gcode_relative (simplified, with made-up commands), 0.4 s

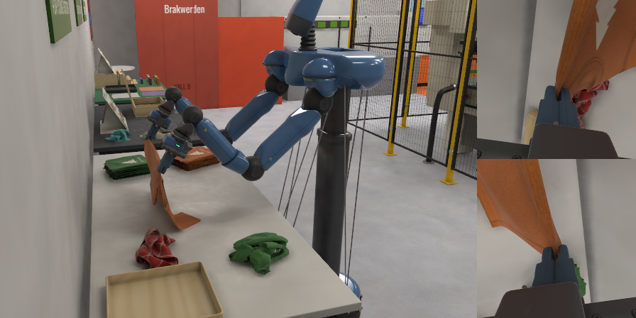R 695 -210 263, 54 0 -84, 84 0 54, 5. L 697 231 263, 53 0 -85, -85 0 -53, 4. Base. Camera 876 1766 800, -28 -91 -31, -96 29 0

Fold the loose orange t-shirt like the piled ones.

T1 G91 G1 X21.6 Y11.1 Z55.5 A0.0 B-6.2 C0.0 S6.7
T2 G91 G1 X21.4 Y11.3 Z55.1 A0.2 B-6.1 C0.0 S0.0
